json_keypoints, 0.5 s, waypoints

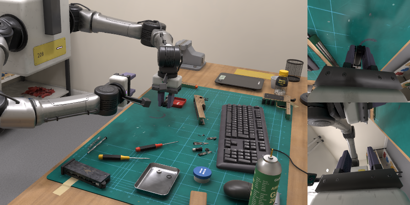R 467 -94 147, 0 100 0, 0 0 -100, 45. L 574 -4 62, 0 0 -100, -100 1 0, 23. Base. Camera 919 -1139 554, -30 87 -38, 94 34 5
{"right": {"points": [467.4, -214.2, 147.6, 466.8, -94.2, 179.8, 466.8, -94.2, 115.1]}, "left": {"points": [573.6, -3.9, 181.9, 552.1, -3.8, 61.8, 595.5, -4.1, 61.9]}, "base": [0.0, 0.0, 0.000]}

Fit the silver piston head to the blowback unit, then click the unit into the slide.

{"right": {"points": [467.2, -214.2, 147.2, 466.6, -94.2, 179.5, 466.6, -94.2, 114.8]}, "left": {"points": [535.8, -10.3, 239.7, 524.3, -24.1, 119.7, 546.5, 4.4, 119.7]}}
